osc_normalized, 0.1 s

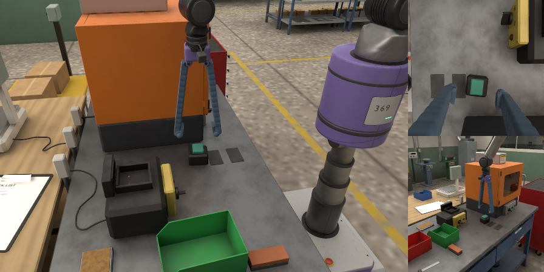R 78 -693 132, -4 1 -100, -13 -99 0, 104. Camera 975 -858 700, -82 17 -55, 20 98 0

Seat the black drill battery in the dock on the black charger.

[0.007, 0.000, -0.063, 0.000, 0.000, 0.000, -0.05]
